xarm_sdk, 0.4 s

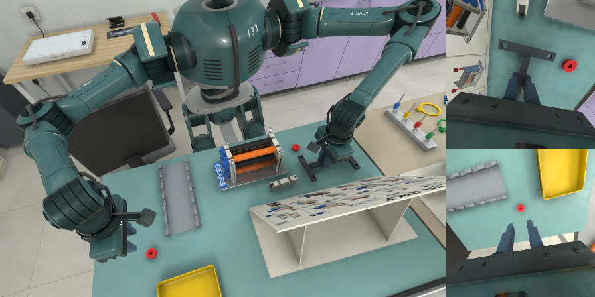R 483 -384 154, 0 0 -100, 100 -7 0, 27. L 405 200 44, 0 0 -100, -100 7 0, 13. Base. Camera 690 -193 661, -59 14 -80, 32 95 -7
right.set_servo_cartesian([483.2, -383.7, 153.6, -179.7, 0.3, 86.3])
right.set_gripper_position(207)
left.set_servo_cartesian([405.1, 200.3, 43.5, -179.8, 0.3, -94.2])
left.set_gripper_position(104)
base.move(0.0, 0.0, 0.0)

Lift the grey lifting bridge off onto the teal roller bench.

left.set_servo_cartesian([405.0, 200.5, 18.7, -179.9, 0.3, -94.2])
left.set_gripper_position(219)
base.move(-0.2, 0.2, 0.0)
